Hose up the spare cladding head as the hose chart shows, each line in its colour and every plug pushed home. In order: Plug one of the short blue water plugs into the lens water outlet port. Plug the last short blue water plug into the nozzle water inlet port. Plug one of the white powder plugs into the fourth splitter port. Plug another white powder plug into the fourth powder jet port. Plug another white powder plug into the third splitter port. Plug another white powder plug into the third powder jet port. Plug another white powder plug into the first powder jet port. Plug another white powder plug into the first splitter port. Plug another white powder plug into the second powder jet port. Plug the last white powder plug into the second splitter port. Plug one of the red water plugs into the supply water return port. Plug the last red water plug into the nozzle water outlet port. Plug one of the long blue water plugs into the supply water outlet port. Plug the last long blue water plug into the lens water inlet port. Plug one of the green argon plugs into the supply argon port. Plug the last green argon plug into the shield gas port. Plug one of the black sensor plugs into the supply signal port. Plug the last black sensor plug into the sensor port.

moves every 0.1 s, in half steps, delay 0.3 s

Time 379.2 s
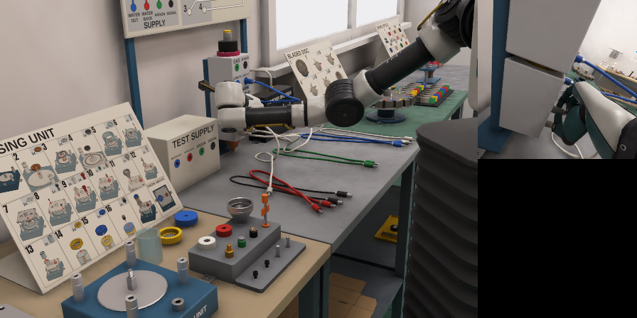C520 R499606631495587549558463572001t515536605i518558608m507545562r490543556l478541551e563577564

hold
hold
R496498501496490498500t506515491i504482489
R503496498496482493500t502505497i501493497
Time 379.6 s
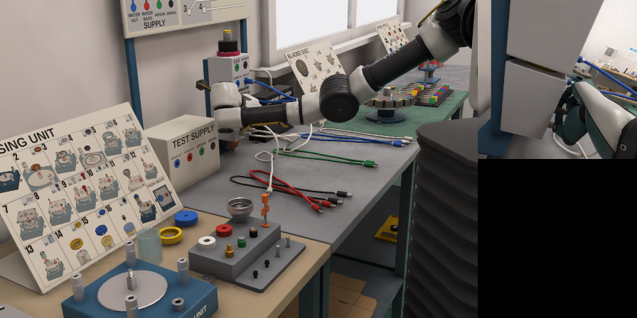C520 R498606631496586550562463569000t513536605i518559608m507545562r490543556l478541551e559573562

R505496497496482493500t500499500i500501500
R505496497497488495500t499497500i500503500
R502494496502504499500t498495500i499504500
R498490497504514502500t500492501i499507500m500499505r500498504l500500503
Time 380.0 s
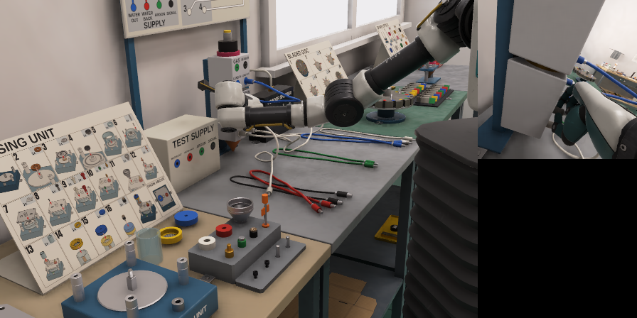C520 R498606631494587548555463575002t514535605i518559608m507545562r490543556l478541551e563577564

R500480493500504500500t502494501m500499506r500499504l500499503
R510472486495488496500t504497501i500503500m500500506r500498507l501498506
R524462467495486496500m500500506l500499504
R531456446493488497500m500500506r500500503l500500503
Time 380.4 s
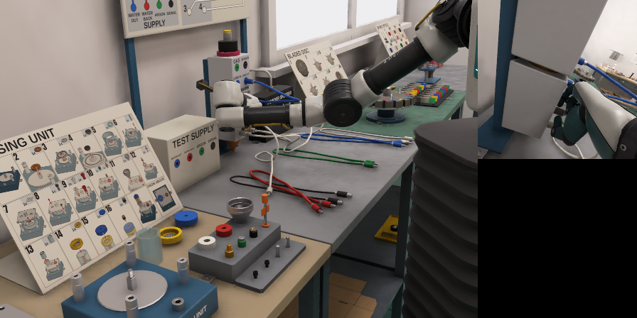C520 R498605631495587549557462573011t513528606i517566608m507544565r490542558l478541552e563577564

R513466426484478494500r500500502l500500502
R490484413474464491500r500500502
R475496406469456490500
R474500407470454491500r500500501l501500501
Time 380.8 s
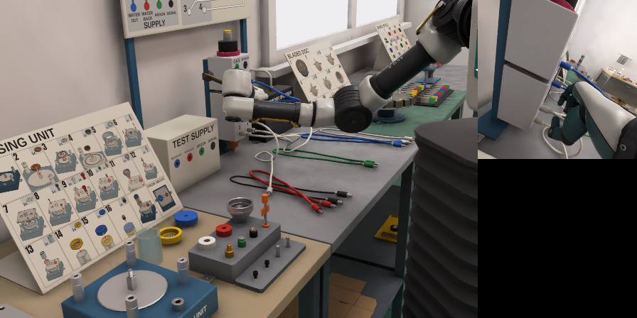C520 R502598624493589545549464579014t517527606i517567608m507544572r490540563l478540557e570582567

R473500410473452492500r500500501
R473500410473450492500
R473500410474448493500
R475500409478446496500
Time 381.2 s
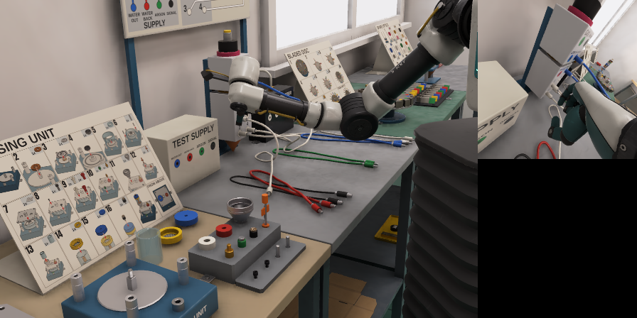C520 R497597603489597523520480596014t517527606i517567608m507544574r490540565l479539559e572586563

R478502409479446497500
R476500407480444499500
R479498408482444502500
R480498410483446504500
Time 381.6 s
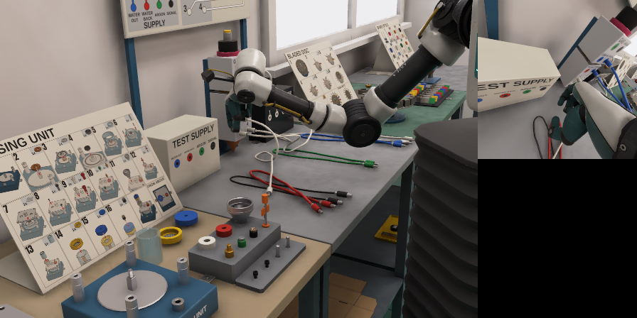C520 R490599580491600498476500597014t517527606i517567608m507544574r490540566l479540559e572588557

R487498430488456503500
R491496451491470504500
R498496475
R502496492498496501500
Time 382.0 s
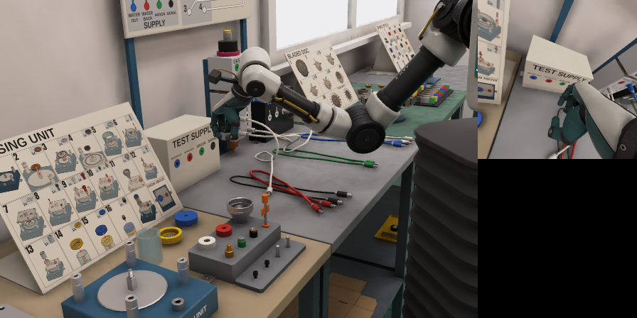C520 R486599562494598484442510581014t517527606i517567608m507544574r490540566l479540559e573591551

hold
hold
hold
hold
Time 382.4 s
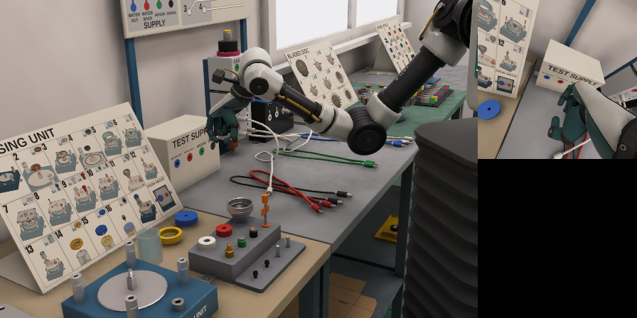C520 R485599556495598479431512572014t517527606i517567608m507544574r490540566l479540559e573591550

hold
R504496499
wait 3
B498498499
B494493495
B487486489
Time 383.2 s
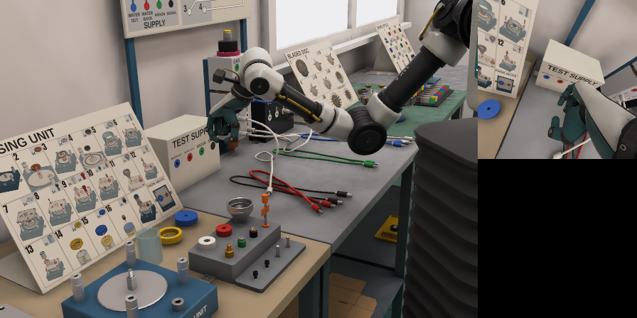C520 R485599556495598479431512572014t517527606i517567608m507544574r490540566l479540559e573591550

B481479483
B476473480
B473470477
B473471477
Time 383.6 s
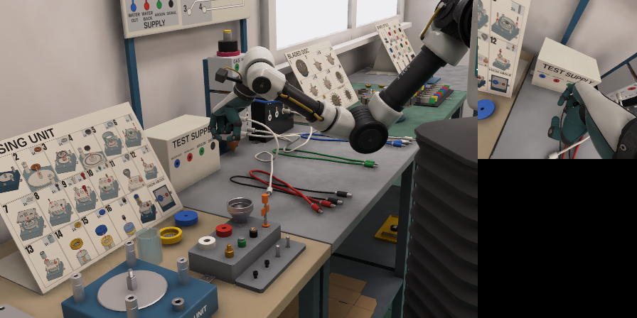C520 R488599561495598479433512573014t517527606i517567608m507544574r490540566l479540559e577591555

B474472478
B478476482
B483481486
B490489491
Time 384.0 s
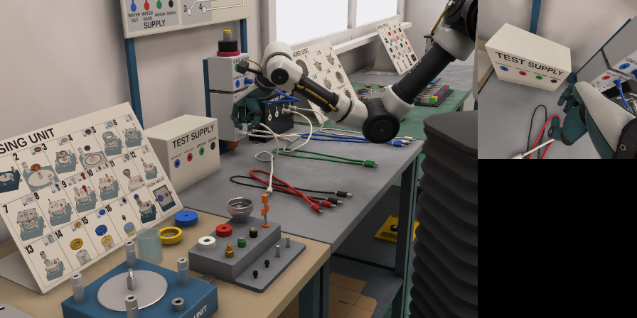C520 R502599587493598479438512577014t517527606i517567608m507544574r490540566l479540559e590591573

hold
hold
hold
hold
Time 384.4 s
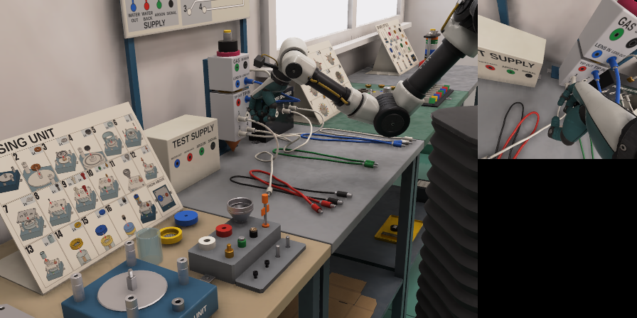C520 R512599602492598479441512580014t517527606i517567608m507544574r490540566l479540559e598591584

hold
hold
hold
hold
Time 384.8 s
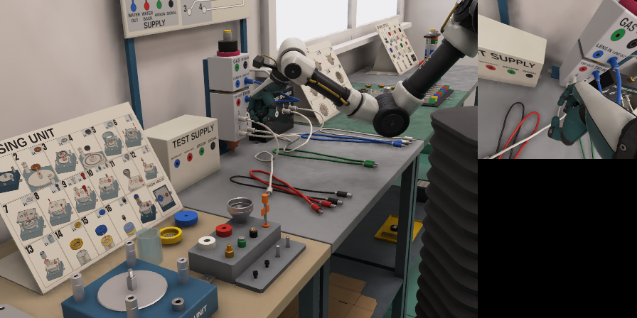C520 R511599601492598480441512580014t517527606i517567608m507544574r490540566l479540559e599591584

R502500482498486501500
R504506466495472503500
R507512452493458507500
R508514440492450510500
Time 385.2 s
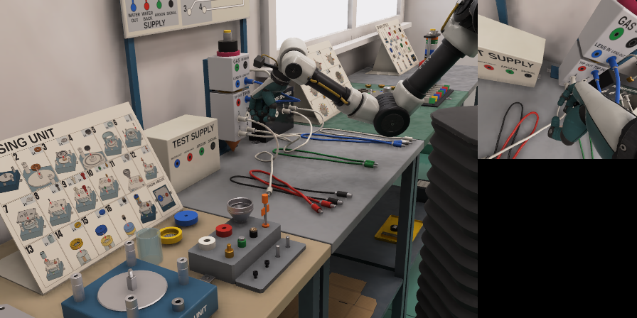C520 R512599601492598480441512580014t517527606i517567608m507544574r490540566l479540559e599591584

R510516433491446511500
R511516430489446512500
R512518432490448514500
R514524428490450517500
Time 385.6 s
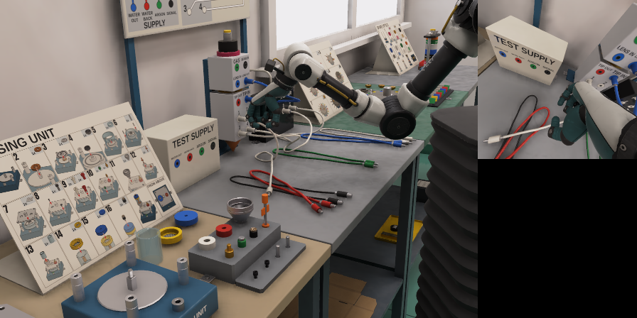C520 R513602592495596474420512559014t517527606i517567608m507544574r490540566l479540559e604594585

R515540430488458515500
R513552436488466515500
R507560452492480510500
R504562466495492503500
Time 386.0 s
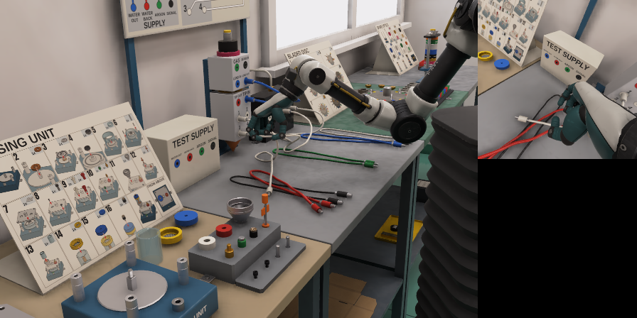C520 R515607576498594465403506523014t517527606i517567608m507544574r490540566l479540559e612598586

R500548478498498501500
R501530487
R501512494
hold
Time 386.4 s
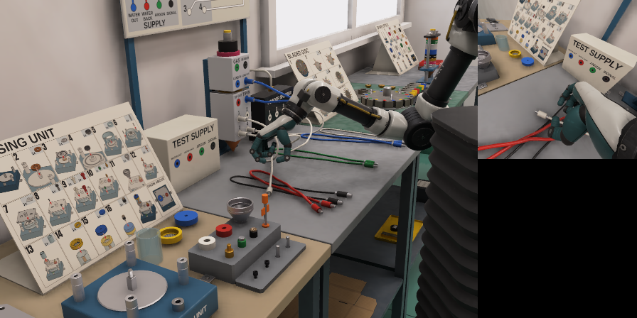C520 R516620565498591459400500506014t517527606i517567608m507544574r490540566l479540559e618602581

hold
hold
R498516489
R494536480500498500500
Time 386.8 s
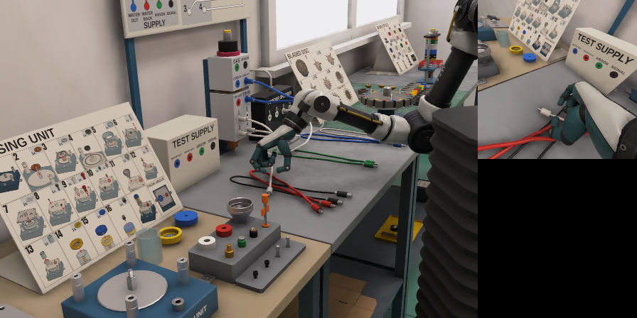C520 R516624564497591459400500506014t517527606i517567608m507544574r490540566l479540559e619602579

R492542477500496500500
R492536481
R496526483
R501518487
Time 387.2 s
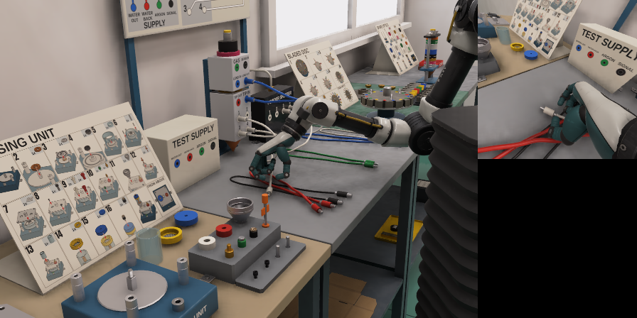C520 R515630562498591459400500505014t517527606i517567608m507544574r490540566l479540559e619603576

R502512492
R503510493
R503510493t501500500
hold
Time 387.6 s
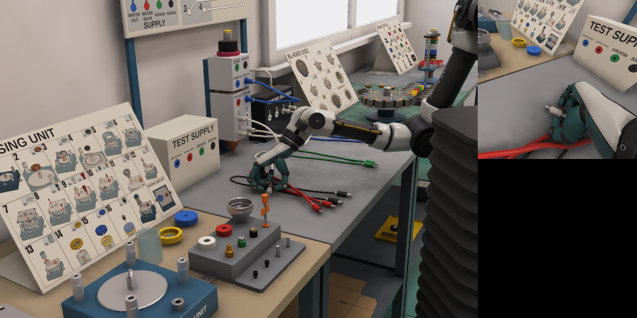C520 R514635559498591459400500504014t517527606i517567608m507544574r490540566l479540559e619603572

R504508495500500500500
hold
Rt501505500i500495499
R502504496
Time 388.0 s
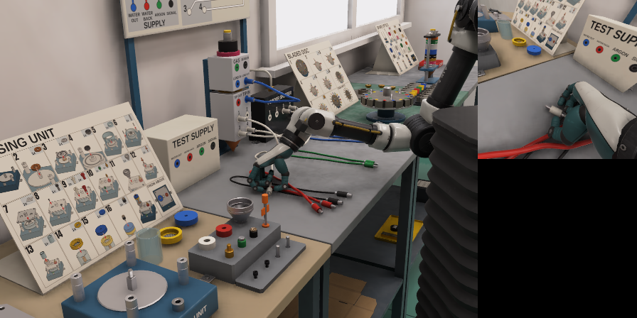C520 R514636559499591460400500504014t517527606i517567608m507544574r490540566l479540559e618603572

R502502496i501495500
R502502496i500495500
R502502496
Rt500503500i501495500
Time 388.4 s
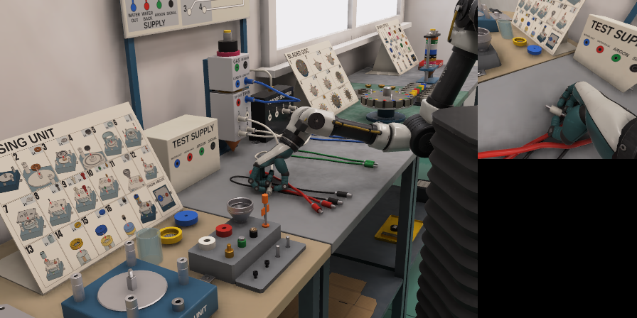C520 R514636559499591460400501504010t517529607i518563607m507544574r490540566l479540559e618603572

Rt500499500i501495500
Ri501495500
Rt500500499i500499500
Rt500511496i501493495m500500499r500500499l500500499
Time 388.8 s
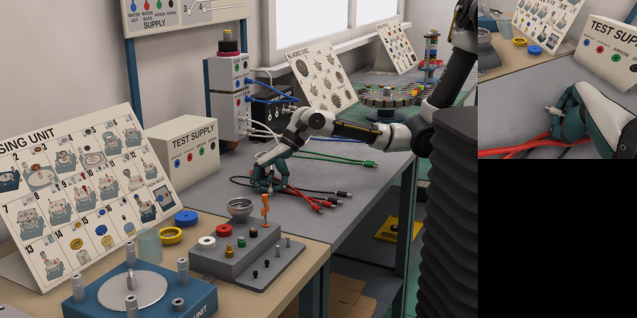C520 R514636558499591460400500504006t518530607i519558608m507544574r490540566l479540559e618603572

Rt502520491i503485489m500500497r500500497l500500497
Rt503526486i505480484
Rt502525485i505478484m500500497r500500497
Rt502525484i505478483m500500497r500500497l501501498
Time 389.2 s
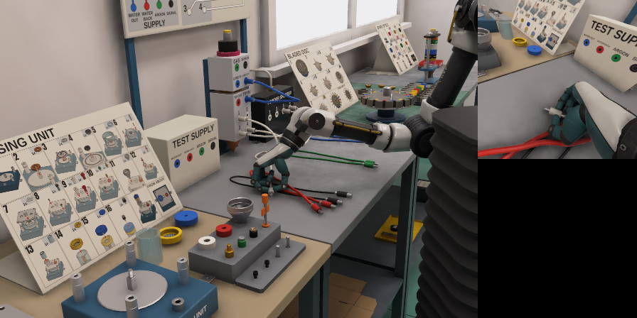C520 R514636559499591460400500504005t518530606i519555608m507544574r490540566l479540559e618603572

Rt502525483m500500497l501501498
R500498500t502525483i505477482m500500497r500500497l500501498
R498472501
R499442503t502525483i505476482m500500497r500501497l500500498
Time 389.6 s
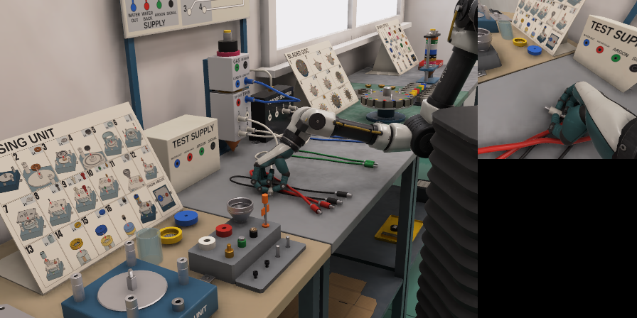C520 R514636558498591459400500504003t519532607i519556609m507544569r490540561l479540555e619603572

R515424512499508496500t502522486i505478485m500500497l500501498
R537424523498520489500t501518489i504482488m500500497r500501497
R561442536497532485500t501514491i503485490m500500497l500501498
R574466546496540483500t501516490i504483488m500501498r500501498
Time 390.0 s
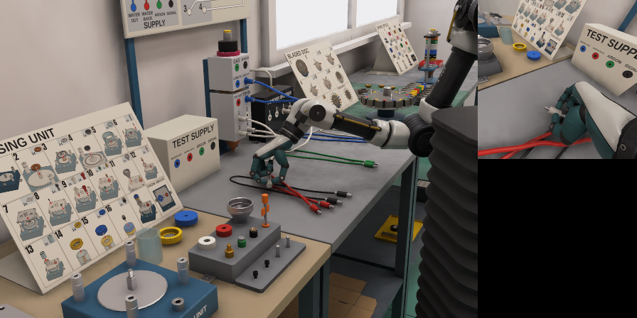C520 R514628559498591459400500505002t518533608i519556609m507544566r490541558l479541553e618603573

R579480553497546481500t501519488i504481486
R580484555497548481500t502521486i505479484r499502500
R577488554498550482500t502523485i505477482
R576492555501552483500t503525483i506476480
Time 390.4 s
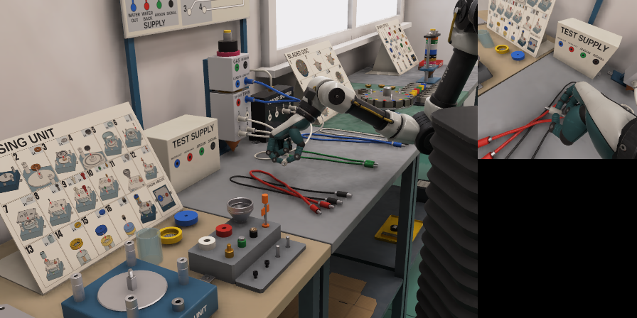C520 R527618568497591458405511530002t518533607i518556610m507545563r490542556l478542551e624604580

R572494558502552484500
R569494560504552485500
R562496564507554486500
R555496567508552487500
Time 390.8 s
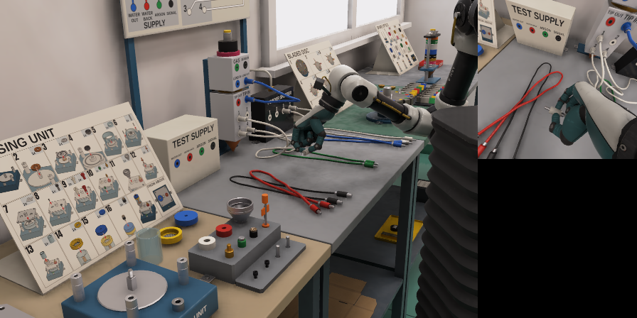C520 R544616580492591458425523563002t518533607i518556610m507545562r490543556l478542551e637603590

R546496573511552491500
R536496579513552494500
R525494587517552496500
R512492590518548498500t502521486i505478483r500500499
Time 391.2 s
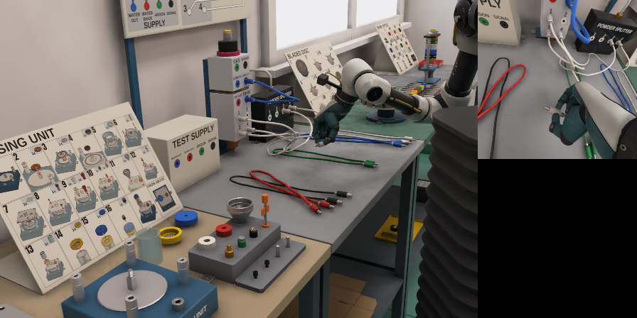C520 R556615595486593467458524587002t518533607i518556610m507545562r490543556l478542551e646597603

R501492595516546499500t502517490i504482487m500501499
R492492599514544503500t501514492i503485490l500500499
R480494600509542506500i503485491
R471496597503540508500t501515492i503484490m500500501
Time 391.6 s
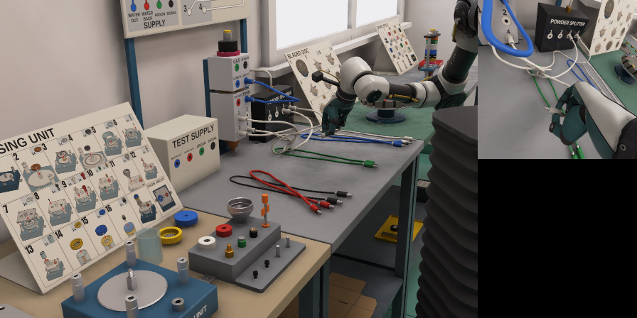C520 R561614616478596485494514599003t518533607i518556610m507545562r490543556l478542551e648585619

R460500594492540513500l500500501
R452504590483540518500t502517490i504482488
R448508583475538524500t502520488i505480485
R446510577470536527500t502522486i505478483
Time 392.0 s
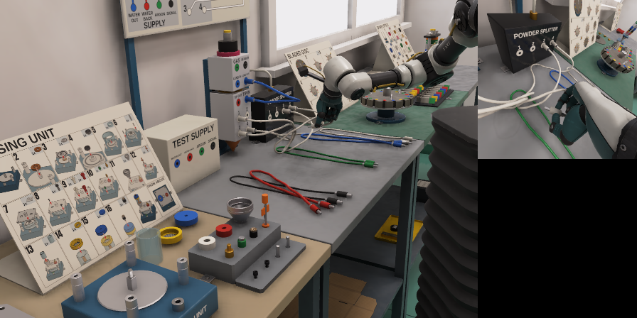C520 R555614638471596496524511596003t518533608i518556610m507546562r490543555l478542550e643569632

R450508562475530524500t503524484i506476481l501500500
R453506548482522519500t503526482i506475479
R464502529
R477498513t503524484i506476481
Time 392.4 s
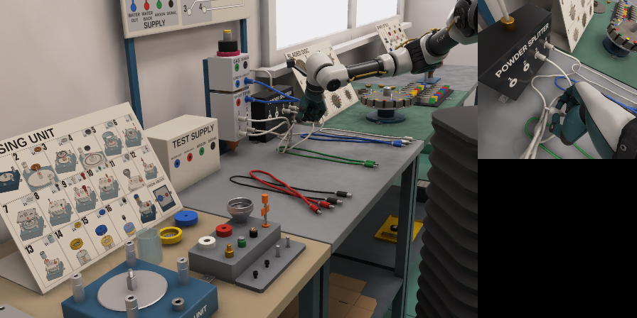C520 R543616656453588489546535582003t518533608i518556610m507546563r490543555l477542551e637560637

R489496502i506477482
Rt502519488i505480485m500500499
R501496497t501515491i503484489r500501499l500500499
R501498497t501514492i503485490
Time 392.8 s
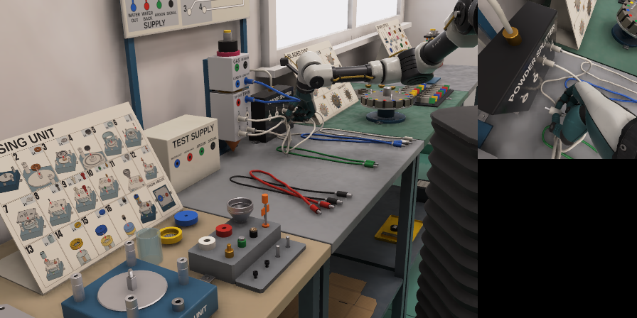C520 R536617662447584487548543576003t518533607i518556610m507546563r490543555l478542550e630568632

hold
Rm500500501r500500501l501500501
hold
hold
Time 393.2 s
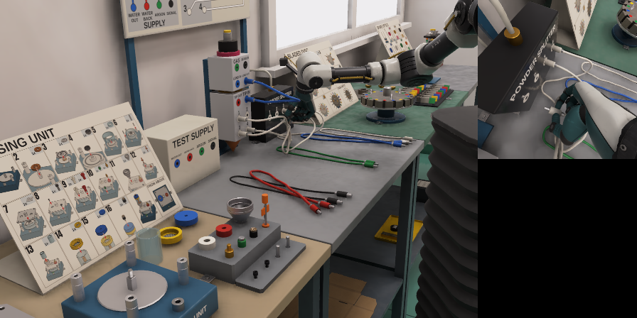C520 R536617662447584487548542577003t518533607i519556610m507546562r490544555l478542550e629569631

hold
R487494513497502492500
R471492524494504487500
R464494522493504490500t502515492i502484489r500499500
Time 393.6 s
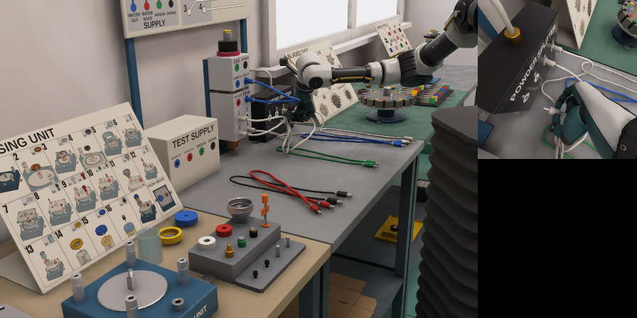C520 R536617662447584487548542577003t517533607i519556610m507546563r490544556l478542551e629569631

R470496516t502517490i503482487
R479496512t502515492i502484489
R488494508
R493494504t502514492i503485490
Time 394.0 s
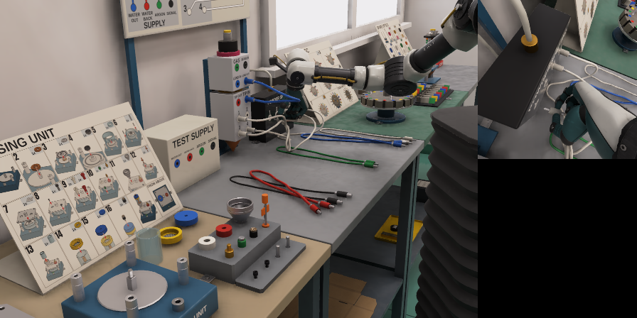C520 R531617666452586485552542574003t517533607i519556610m507546563r490544556l478542551e617573624

R495494503
R497496502
Rt502515492i503484489
R497494502t503517490i504482487
